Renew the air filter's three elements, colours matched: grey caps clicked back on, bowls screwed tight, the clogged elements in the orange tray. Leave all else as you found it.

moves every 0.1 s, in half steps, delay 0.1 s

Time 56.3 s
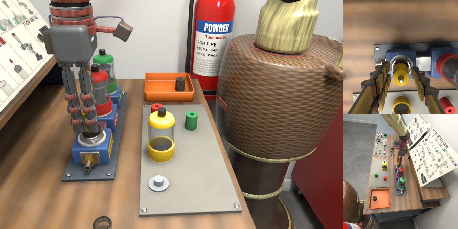C532 R455570356500600500492500600044e521433404

hold
R502482502
R502462502498500500489
R502434502
R503412505
R510394499
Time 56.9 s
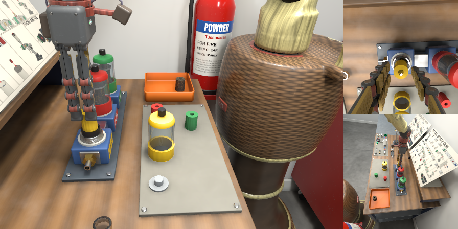C532 R455561356500600499492501600043e524430406

R520390491
R537400481
R550418473
R563448467
R568478463
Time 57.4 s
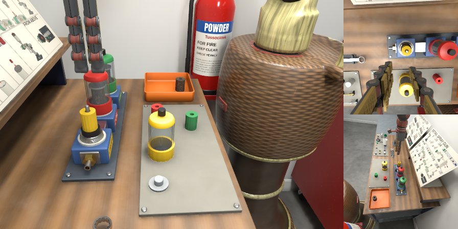C532 R463537351499600499492501600033e535420411

R570514462
R570542460
R568570465
R559584468
R550596475
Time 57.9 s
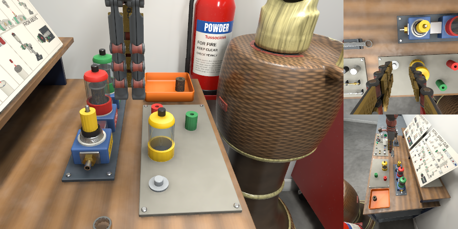C532 R481546341500600500492500600033e542419407

R543600480
R534598485
R526588488
R519564493
R512540498
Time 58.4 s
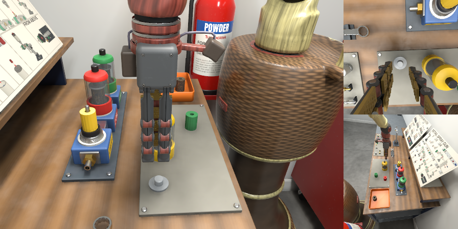C532 R490572335500600500492500600033e538429396

R506518501
hold
hold
hold
hold
R502508502
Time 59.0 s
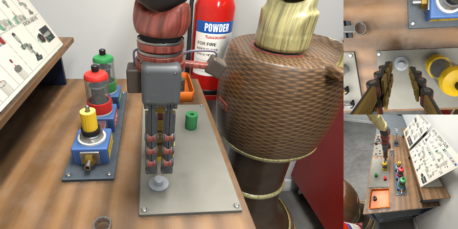C532 R491576335500600500492500600033e537431393

R501524504
R501542504
R502550502
R502542502
R502526502
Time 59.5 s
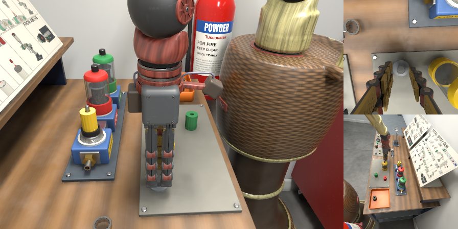C532 R491586335500600500492500600033e535436390

R501508504
hold
hold
R502498502500500500475
hold
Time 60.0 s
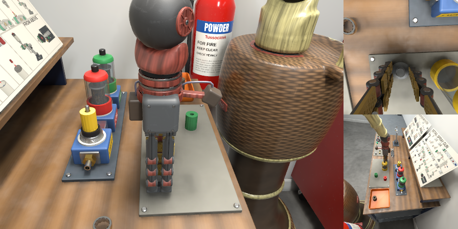C532 R491588335500600500492500600033e534438389

hold
hold
hold
hold
hold
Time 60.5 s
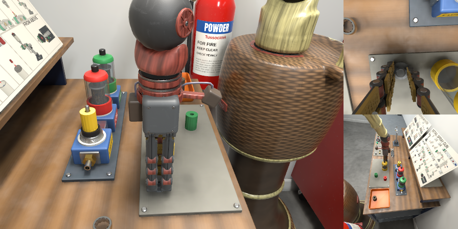C532 R491588335500600500492500600017e533438388

hold
hold
hold
hold
R502496502
